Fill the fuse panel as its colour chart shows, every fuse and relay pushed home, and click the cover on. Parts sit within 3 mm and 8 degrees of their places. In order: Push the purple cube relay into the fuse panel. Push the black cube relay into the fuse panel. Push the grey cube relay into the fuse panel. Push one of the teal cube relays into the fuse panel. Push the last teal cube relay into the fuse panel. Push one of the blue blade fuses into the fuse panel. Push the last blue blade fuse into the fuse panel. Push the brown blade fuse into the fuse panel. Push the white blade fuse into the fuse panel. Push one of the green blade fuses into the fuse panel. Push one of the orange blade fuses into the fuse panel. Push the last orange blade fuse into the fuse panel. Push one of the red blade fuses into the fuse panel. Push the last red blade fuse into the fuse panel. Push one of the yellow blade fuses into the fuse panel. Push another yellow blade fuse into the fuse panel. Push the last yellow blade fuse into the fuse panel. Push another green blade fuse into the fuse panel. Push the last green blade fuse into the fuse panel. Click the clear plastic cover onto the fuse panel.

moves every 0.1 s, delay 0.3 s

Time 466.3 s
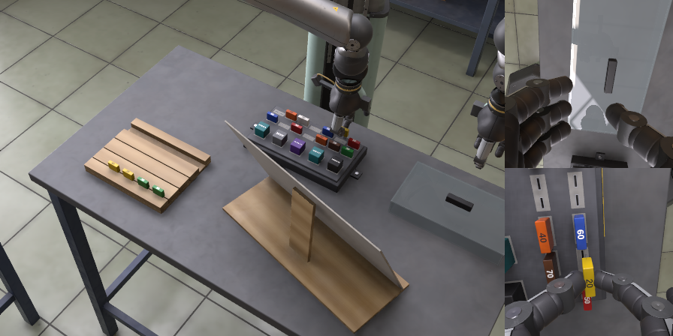C549 R554785532503600508555492583002t500489644i523588641m500509646r477578645e487681541 L620755482503600506445507417029t500524645i523477647m500477647r477477647e658652533

hold
hold
R498499500
R497499500
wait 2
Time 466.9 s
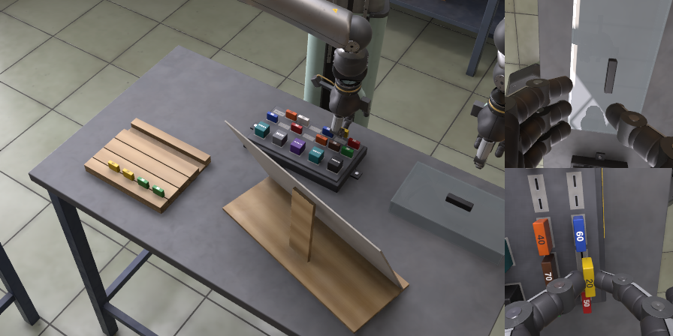C549 R554785532503600508555492583002t500489644i523589640m500509646r477578645e487682541 L620755482503600506445507417029t500524645i523477647m500477647r477477647e658652533

hold
R499500501
R498501500500501499500
hold
R499500500
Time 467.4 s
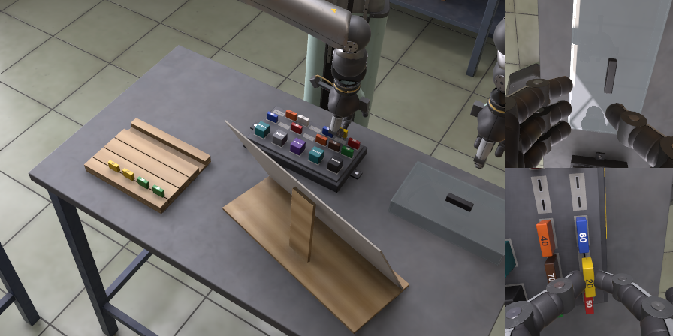C549 R554785532503600508555492583002t500489644i523589640m500509646r477578645e487681541 L620755482503600506445507417029t500524645i523477647m500477647r477477647e658652533

R499501501
R500502501
R500503501
R499504501
